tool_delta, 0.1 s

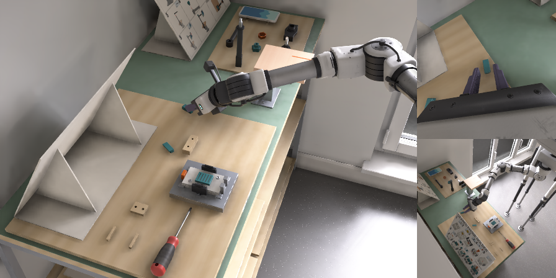R -48 943 1118, -56 67 49, 66 1 75, 30. Base. Camera 1841, 0 70 72, 100 0 0

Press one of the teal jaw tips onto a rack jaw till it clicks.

R499499521500500500500 B500500500
